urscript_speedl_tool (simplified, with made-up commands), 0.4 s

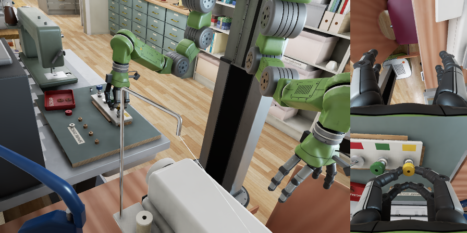R -181 526 903, -11 99 -9, 65 0 -76, 19, tips 19 -17 146, 18 18 146, -18 5 141, -18 -5 141. L 366 444 458, 0 100 0, -93 0 -38, 126, tips 18 74 147, 18 -74 147, -18 -74 147, -18 74 147. Base. Camera 625, 6 52 85, 99 -12 0

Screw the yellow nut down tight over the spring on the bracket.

right: speedl(in_tool([0.015, -0.029, -0.002, 0.27, 0.01, 2.01]), a=5)
right: rq_move(249)
right: set_thumb([0.000, 0.002, 0.000])
right: set_index([0.000, -0.003, -0.002])
right: set_middle([0.000, -0.003, 0.000])
right: set_ring([0.000, 0.002, 0.000])
left: speedl(in_tool([0.000, 0.000, 0.000, 0.00, 0.00, 0.00]), a=5)
left: rq_move(0)
left: set_thumb([0.000, 0.000, 0.000])
left: set_index([0.000, 0.000, 0.000])
left: set_middle([0.000, 0.000, 0.000])
left: set_ring([0.000, 0.000, 0.000])
set_base([0.000, 0.000, 0.000])
